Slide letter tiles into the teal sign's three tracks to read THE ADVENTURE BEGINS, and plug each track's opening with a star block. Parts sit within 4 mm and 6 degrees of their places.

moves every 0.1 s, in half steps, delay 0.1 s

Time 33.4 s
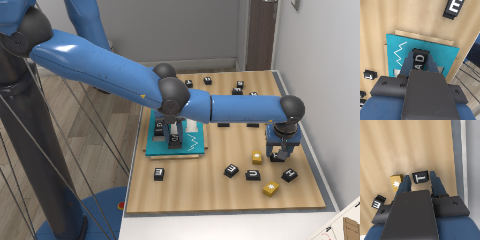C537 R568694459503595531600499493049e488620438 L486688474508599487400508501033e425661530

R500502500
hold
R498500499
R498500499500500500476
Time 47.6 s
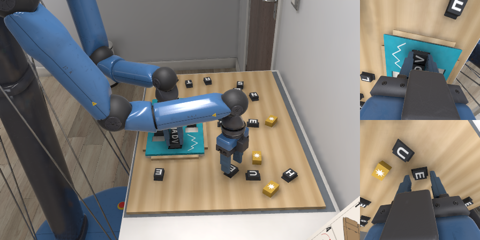C537 R530693446500600500431500427049e450632438 L486692474508599488400508500033e421639534

R500518500 L493500508500500509500
R500508500500500500477 L499502511500500516500
L502504508511500513500
L504508505520500504500
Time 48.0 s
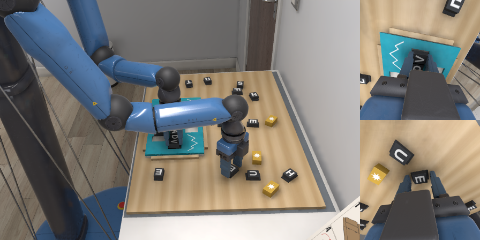C537 R530696445500600500431500428049e451631438 L485692475501599488400501500033e422639533

L504510500518500501500
L502512501510500499500
L500508516
L501502532503500499500
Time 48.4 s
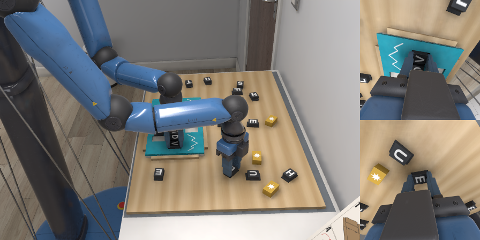C537 R530696445500600500431500428033e450631438 L485694475500600499400500500033e426638529

R499498502500500500491 L500502541
R500494500 L501502539502500501516
R500484500 L499502527
R500476500 L500502512
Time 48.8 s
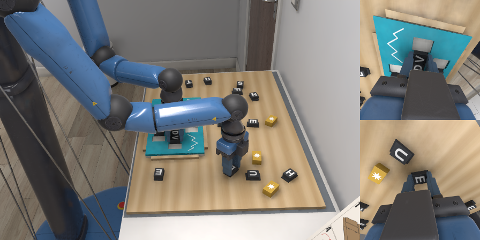C537 R530695446500600500431500428033e450631438 L486694483500600499400500500033e423639533

R500482500 L501500503
R500492500
L500496500
R499496502500498500500 L500490500
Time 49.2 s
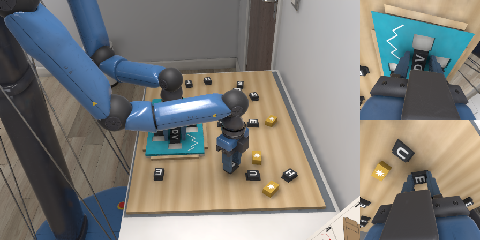C537 R530692446500600500431500428033e450632438 L486694484500600500400500500049e423639533

R493486505498488499500 L500480500
R483474511498474499500 L502470501501498498500
R466470520496452498500 L514472512501490498500
R454472529496432500500 L533480527501478498500
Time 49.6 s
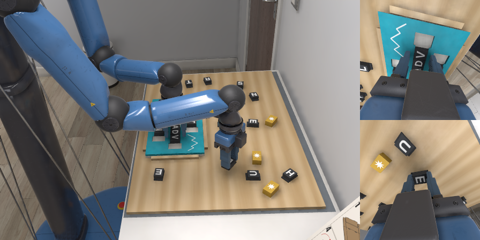C537 R527688447501600499442500418033e448632438 L486690485500600500400500499049e423639533

R448482536496422500500 L567488553500458496500
R448494536495420502500 L596496578498440495500
R447500535493420501500 L608500589499432493500
R448500536493420501500 L610500590499432493500
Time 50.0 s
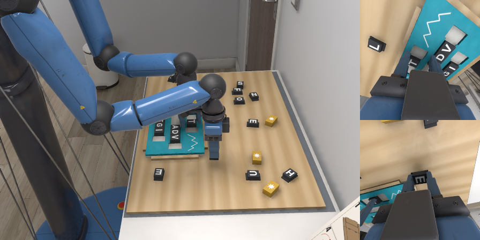C537 R516685455502600496498496400033e438636440 L502688498503600500407503464049e428638533

R447500535494420503500 L610498590498432492500
R447500535494420503500 L610498590498430492500
R447500535494420503500 L611498589498430492500
R448500533491420504500 L611498589496432491500
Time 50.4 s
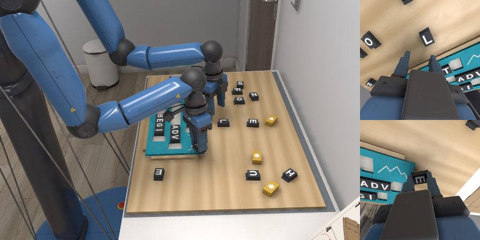C537 R504685462505600493556492417033e428638440 L526688518508600501438506422049e442635534

R449500534491422504500 L611498589494432490500
R448500536493422505500 L610498590494432490500
R449506534492422507500 L608498587494432490500
R453514531492428507500 L600498580493436492500
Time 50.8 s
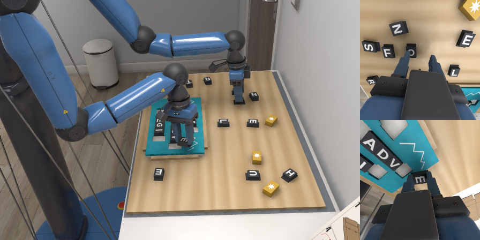C537 R493685470507599490593490464033e420640438 L550687537513599502485504401049e460626539

R465516522493448505500 L575502559493454492500
R479514513496468503500 L546506537497472494500
R490508506499484502500 L521508516499486497500
hold
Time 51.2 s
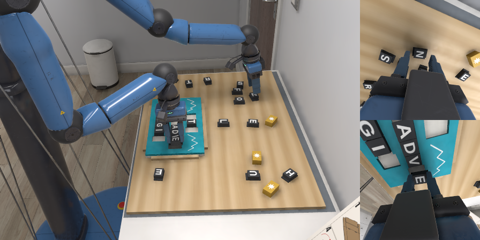C537 R486689474508599487600492499033e416640437 L564688549517599503515500401049e476614544

hold
hold
hold
hold
R499514502 L496512498
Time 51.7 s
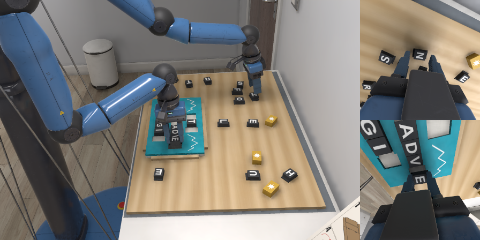C537 R486689474508599488600492500033e416640437 L565689549517599503516500401049e477612544

R498524504 L494524494500498500500
R492518502 L496530495
R487506502 L500526500
R493502508501502507500 L500518500
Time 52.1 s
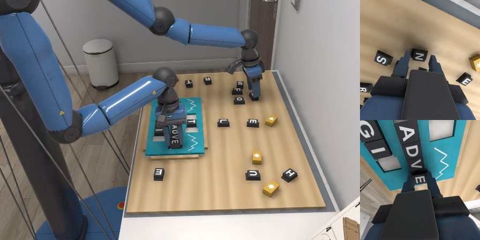C537 R485692475508599487600492500033e416640437 L564693548517599503517500401049e478612544

R500502512503500515500 L500508500498500499477
R502504508511500513500
R504504505518500505500 L499500502500500500500
R504508502516500500500
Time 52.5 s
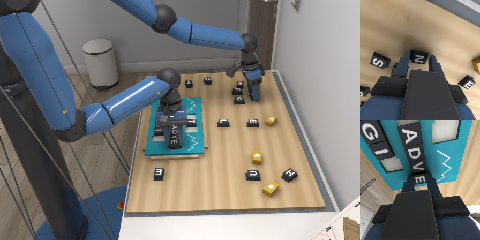C537 R485693476500600490600500499033e418640438 L564696548517599502517500401049e479610544

R502510501510500499500
R501508514505500498500
R501502530503500499500
R502502542 L502500501500500500491
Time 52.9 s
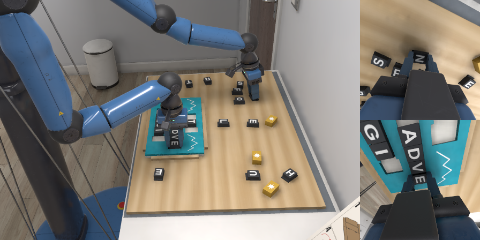C537 R485694477500600499600500500033e417640437 L564696548517599503517500401033e479610544

R501502539502500501516 L500494500
R502502526 L500484500
R500500512 L498472499500502500500
L490462490500508500500
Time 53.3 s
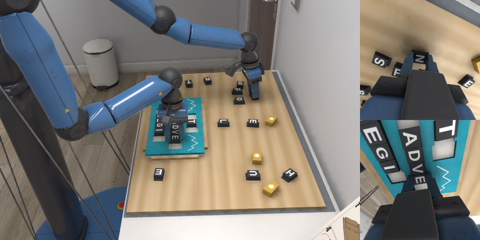C537 R486694484500600499600500499033e420640439 L564694548517598503517500401033e478611544

L476458478499514502500
R500496500 L453468456499528502500
R498490499 L435480439499542502500
R498480499 L424492431499548502500
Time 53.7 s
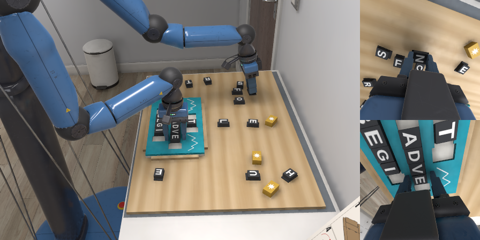C537 R486694485500600500600500500049e420640440 L559686543517599500505499400033e469620542

R501470498 L422496430498548504500
R518472492499498497500 L423500428499550502500
R538478480495492497500 L425502429497550501500
R575484459491484495500 L425498429497548501500
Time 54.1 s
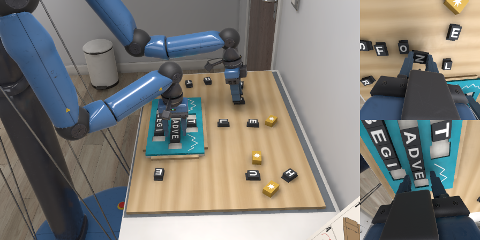C537 R487689484501600500600499500049e421640440 L542685528515599494469499405033e454630538

R608486441486480492500 L425490429498548499500
R623482435484476491500 L425486429496550498500
R624478433484476491500 L427484430496550498500
R624476433483476493500 L427484430497548496500
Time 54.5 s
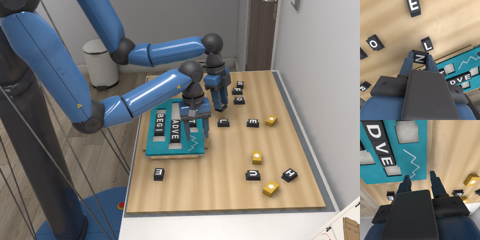C537 R508685473506599491599496515049e433637444 L526683512513598487437498423033e440635536

R624476433482476492500 L425484429496548495500
R624476433482476492500 L425484429496548495500
R623476435481476494500 L425482429496548495500
R624474433481476494500 L425482429495548493500
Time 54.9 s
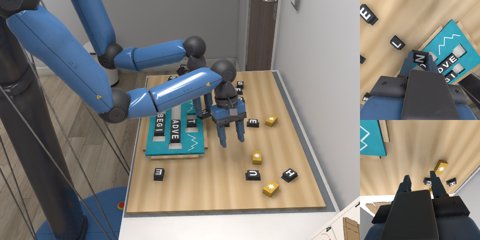C537 R535681458513597481594494533049e451630446 L510679497511598481413500450033e430638535

R623474435481476494500 L427484430493546492500
R622476437482476495500 L427484433493546492500
R612478441482478495500 L432484437495544493500
R584482455486484497500 L449488451496532495500
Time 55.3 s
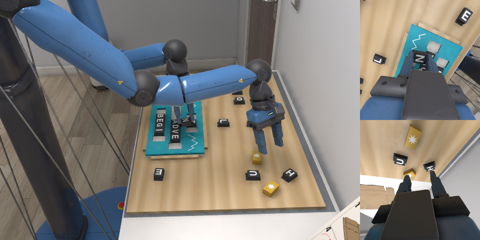C537 R562676444520593470587497550049e472617446 L494675482509596474401505484033e421639536

R551488473492490498500 L469492469497518496500
R524494490 L486496488498508499500
R505496498 L495500497
hold
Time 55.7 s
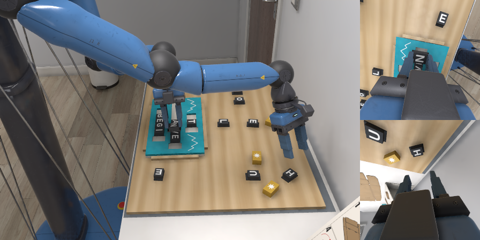C537 R574673437523591466582500557049e483605445 L486673474507595471400508500033e419640536

L500500500
R500502500
R500510500e499510502 L500510500e500510500
R500526500e499526502 L500526500e499526502
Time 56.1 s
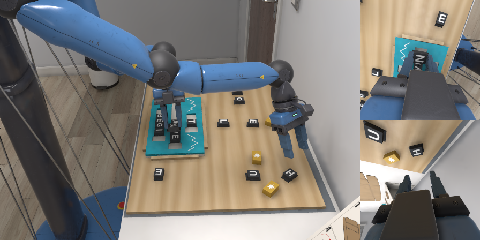C537 R574673437524591466582500557049e483605445 L486673474507595471400507500033e419640536

R500540500e502538501 L500540500e499538502
R502548501e502538501 L500548500e497542501
R502548501e502538501 L500548500e497542501
R499542502e499542502 L500542500e499542502
